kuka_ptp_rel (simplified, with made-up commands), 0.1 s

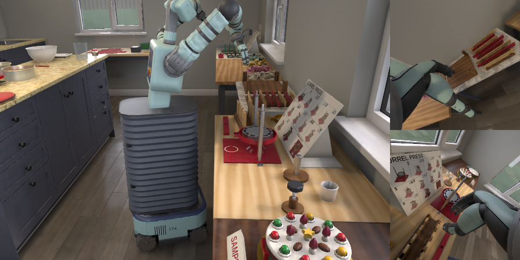R joints 144 51 -110 111 -111 132 -49, 426 -158 341, 24 -5 -97, -22 -98 -1, 29, tips 13 19 104, 18 61 106, 3 61 105. L joints -9 100 64 110 138 -116 66, 378 416 429, 0 0 -100, -100 0 0, 81, tips 13 10 103, 18 -89 104, 3 -90 105. Torso joints 203. Base. Camera -134 -1648 629, 18 91 -39, 98 -20 -2

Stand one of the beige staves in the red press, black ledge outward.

R: PTP_REL {A1 -1.91, A2 0.29, A3 -0.15, A4 0.12, A5 0.28, A6 0.90, A7 5.48}
R: GRIP(29.5)
